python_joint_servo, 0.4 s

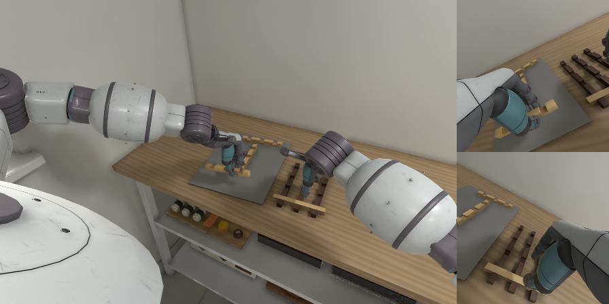R joints 106 43 -75 105 -128 74 -112, 809 -95 80, 0 16 -99, 100 -3 -1, 21, tips 21 29 153, 22 86 155, 9 54 90. L joints 143 44 -121 107 67 -50 77, 792 145 90, -3 -12 -99, -100 0 3, 11, tips 21 -42 153, 34 -73 155, 9 -74 154. Torso joints 389. Base. Camera 129 -189 710, 71 37 -60, 43 -90 -6
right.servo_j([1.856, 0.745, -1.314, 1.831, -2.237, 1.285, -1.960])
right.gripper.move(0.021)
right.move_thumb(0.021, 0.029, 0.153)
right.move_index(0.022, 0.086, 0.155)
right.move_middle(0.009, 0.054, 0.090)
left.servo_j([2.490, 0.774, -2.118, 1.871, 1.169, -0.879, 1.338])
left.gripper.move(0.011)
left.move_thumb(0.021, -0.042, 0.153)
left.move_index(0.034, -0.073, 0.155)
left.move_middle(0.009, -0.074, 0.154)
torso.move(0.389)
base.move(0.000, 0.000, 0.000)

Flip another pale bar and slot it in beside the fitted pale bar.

right.servo_j([1.786, 0.717, -1.164, 1.623, -1.943, 1.108, -1.945])
right.gripper.move(0.020)
right.move_thumb(0.022, 0.029, 0.153)
right.move_index(0.022, 0.086, 0.154)
right.move_middle(0.009, 0.054, 0.092)
left.servo_j([2.367, 0.768, -1.963, 1.629, 1.579, -0.711, 1.231])
left.gripper.move(0.000)
left.move_thumb(0.023, -0.054, 0.149)
left.move_index(0.033, -0.066, 0.153)
left.move_middle(0.009, -0.069, 0.152)
